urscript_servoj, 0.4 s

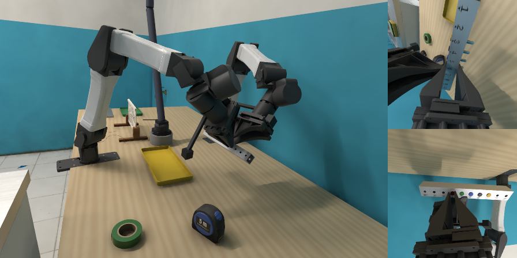R joints 34 21 83 43 47 -59, 403 34 148, -4 79 -62, -97 -19 -18, 10. L joints 19 14 95 49 52 31, 373 63 147, 9 -68 -73, -4 73 -68, 25. Camera 828 -361 384, -80 51 -33, 51 85 8
servoj([0.5888, 0.3669, 1.4525, 0.7454, 0.8289, -1.0296]) # right
rq_move(220) # right
servoj([0.3301, 0.2359, 1.6588, 0.8534, 0.9090, 0.5418]) # left
rq_move(172) # left

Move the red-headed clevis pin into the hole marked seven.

servoj([0.5837, 0.3622, 1.4538, 0.7517, 0.8221, -1.0380]) # right
rq_move(174) # right
servoj([0.3343, 0.2346, 1.6565, 0.8576, 0.9064, 0.5409]) # left
rq_move(206) # left
